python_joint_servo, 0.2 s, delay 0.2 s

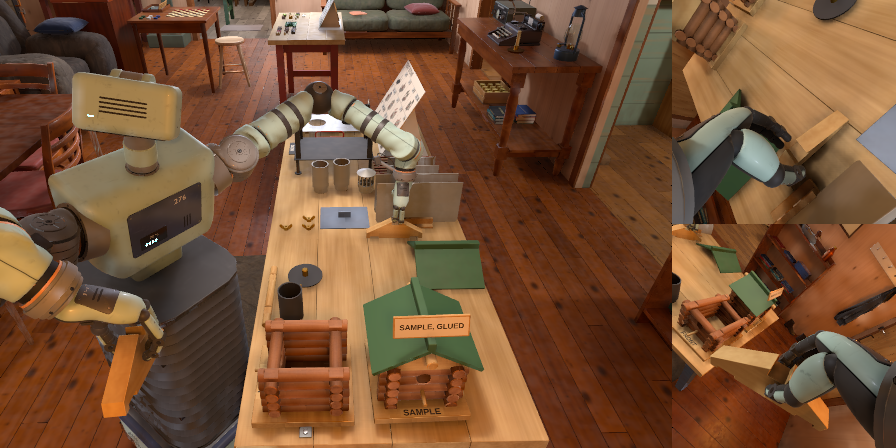R joints 94 83 -35 90 143 -109 29, 529 -291 380, 0 0 -100, 71 70 0, 20, tips 12 22 104, 18 54 105, 3 54 105. L joints 63 110 -73 89 145 -73 -45, 404 560 84, -26 29 -92, -57 73 39, 35, tips 12 -16 104, 18 -63 105, 3 -63 105. Torso joints 152. Base. Camera 960 -430 836, -51 64 -58, 79 62 0
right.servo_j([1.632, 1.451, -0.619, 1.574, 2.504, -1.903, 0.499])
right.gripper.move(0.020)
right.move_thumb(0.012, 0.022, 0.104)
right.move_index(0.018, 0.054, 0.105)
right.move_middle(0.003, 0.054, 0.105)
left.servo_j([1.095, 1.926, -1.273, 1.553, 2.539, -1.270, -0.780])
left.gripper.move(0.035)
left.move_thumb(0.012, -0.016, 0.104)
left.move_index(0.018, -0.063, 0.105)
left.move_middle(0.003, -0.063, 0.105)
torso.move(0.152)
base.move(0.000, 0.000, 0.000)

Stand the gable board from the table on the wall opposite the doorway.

right.servo_j([1.633, 1.450, -0.619, 1.573, 2.504, -1.904, 0.499])
right.gripper.move(0.005)
right.move_thumb(0.013, 0.033, 0.101)
right.move_index(0.018, 0.046, 0.103)
right.move_middle(0.003, 0.049, 0.103)
left.servo_j([1.077, 1.921, -1.284, 1.572, 2.513, -1.210, -0.797])
left.move_thumb(0.012, -0.015, 0.104)
left.move_index(0.018, -0.064, 0.105)
